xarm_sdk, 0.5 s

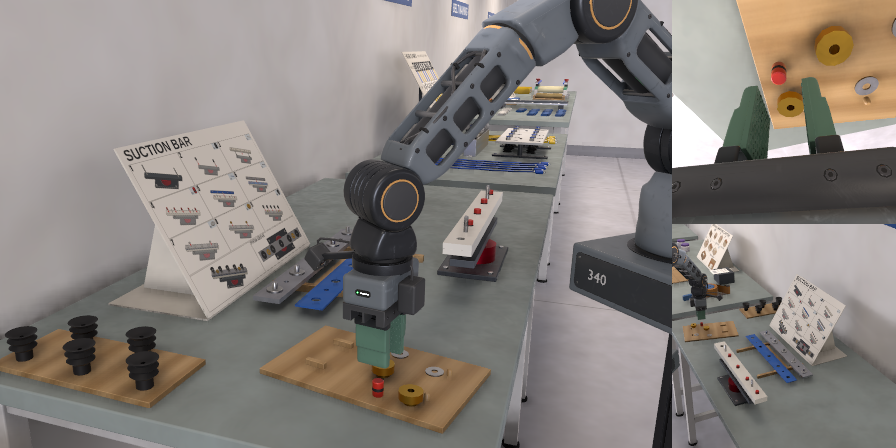R 582 1 70, -1 -1 -100, -82 -58 1, 30. Base. Camera 927 611 416, -41 -87 -27, -91 42 0
arm.set_servo_cartesian([581.6, 1.4, 69.8, 179.5, -0.1, -54.8])
arm.set_gripper_position(267)
base.move(0.0, 0.0, 0.0)

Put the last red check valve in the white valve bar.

arm.set_servo_cartesian([586.1, 4.3, 50.6, 179.9, 0.2, -54.5])
